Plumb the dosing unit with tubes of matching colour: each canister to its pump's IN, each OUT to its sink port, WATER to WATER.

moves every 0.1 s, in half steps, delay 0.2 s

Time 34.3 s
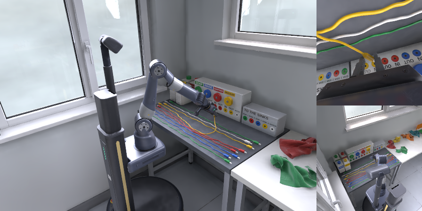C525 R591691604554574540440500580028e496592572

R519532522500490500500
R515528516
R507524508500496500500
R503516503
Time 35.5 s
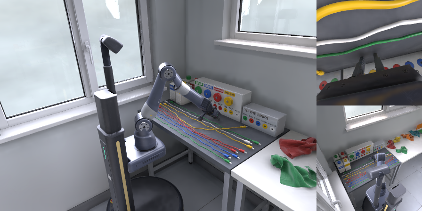C525 R596703610550574544434500575028e509597575

R500500500500472500500
R500500500500462500500
R503498499501454498500
R501498498501452498500
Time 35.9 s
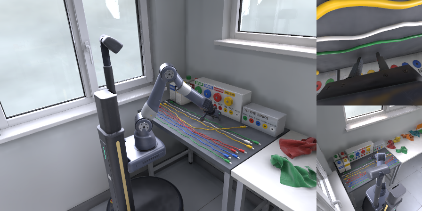C525 R596702610544575550425500566044e511598574

R498500499500452500500
R498500499500456500500
R499498497500468500500
R499498497500482500500
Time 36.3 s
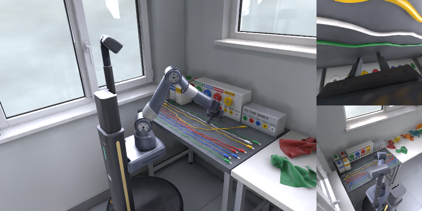C525 R597703610524574562407500536044e518603571

R500498500500490500500
hold
R498500499500498500500
hold
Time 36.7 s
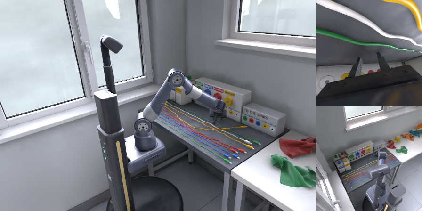C525 R597702610513574565402500520044e522606570

hold
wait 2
R499488502500500500484
R500478500
R501468494497506501500
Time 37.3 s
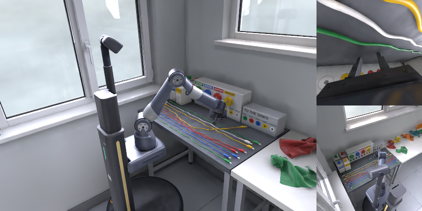C525 R597702610513575565402500519044e523606570

R506464487496514505500
R512472479490524508500
R518486471486534511500
R522492466484540510500
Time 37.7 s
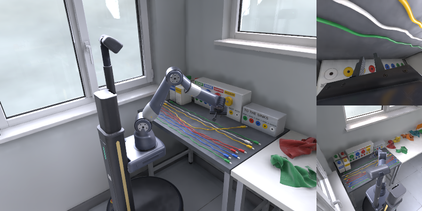C525 R598696608516577562404498526028e519603570

R525496461484544510500
R525496461486546507500
R526496459488548503500
R527494460489548499500
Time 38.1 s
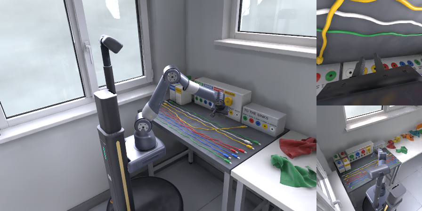C525 R603694600526584547416496554028e515601570

R528494458492548498500
R528492458496548494500
R528492458498548490500
R528492458501548487500
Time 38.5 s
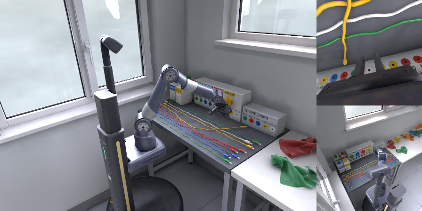C525 R609693591540587528441501581028e513599571

R529490456505548485500
R529488456508544482500
R527490460509538480500
R520494472509526486500
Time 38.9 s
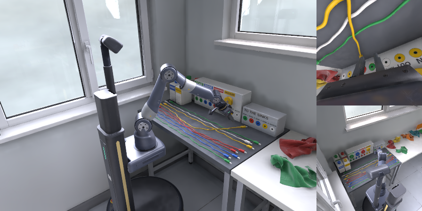C525 R616691582557581513473504596028e511598571

R510496483506516492500
R505498489503510495500
R503498495
hold
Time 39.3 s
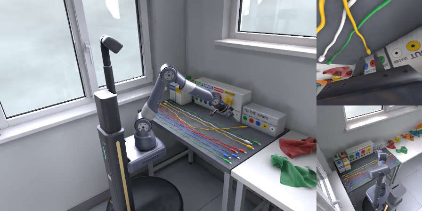C525 R620690577566575507490500600028e511598570

hold
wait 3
R506502501
R515510500
R530520501
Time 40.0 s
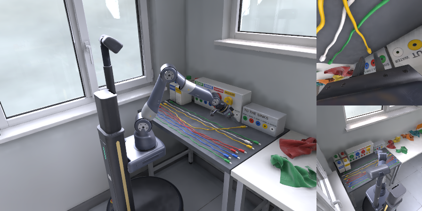C525 R620690577566575506491500600028e511598570

R543524502
R547528504
R540528503
R528526502
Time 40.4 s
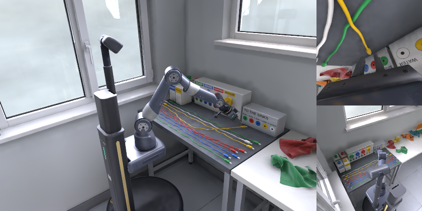C525 R628695577566575506491500600028e518602570

R517522501
R509518500
R503516499
R500510500
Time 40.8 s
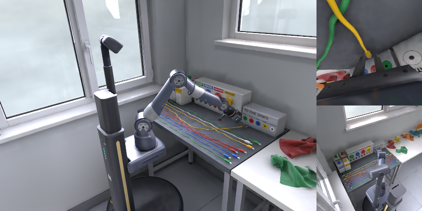C525 R634701578566575506491500600028e525607571

R500504500
R498502499
R498500499
hold
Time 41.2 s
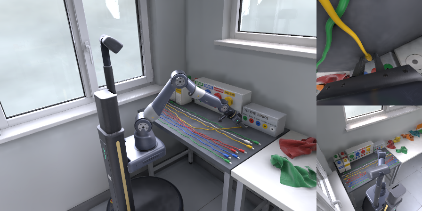C525 R634703578566575506491500600028e526609571

hold
R498498499501498498472
hold
R498498499500500500500
hold
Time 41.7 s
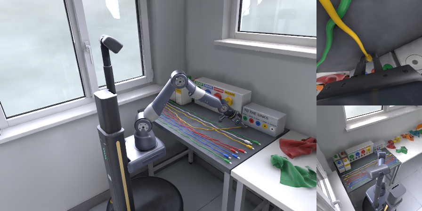C525 R634703578567574507490500600018e526609571

hold
hold
R500494500
R498484499
R496468498
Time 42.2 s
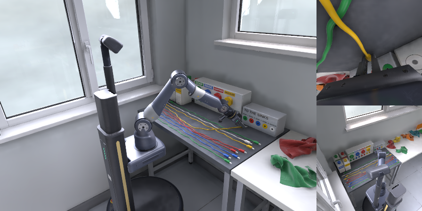C525 R634703578567574507490500600014e526609571

R495450497500496500500
R489434495500490500500
R478422490500480500500
R465418495500472500500
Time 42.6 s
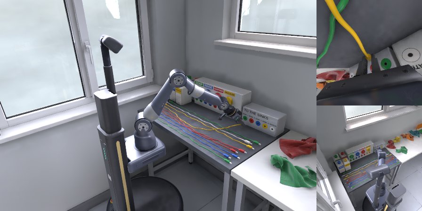C525 R633697577567574507489500599014e523606570

R451420506501468498500
R443428524501468498500
R436438543500470500500
R436454563500472500500
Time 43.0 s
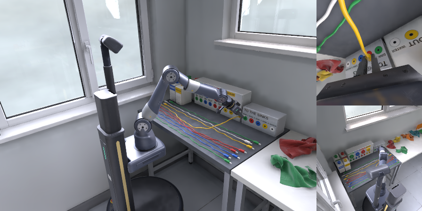C525 R627680577564574519471500596014e512599567

R436472576500474500500
R441490585500478500500
R449506587499482502500
R459522585499486502500
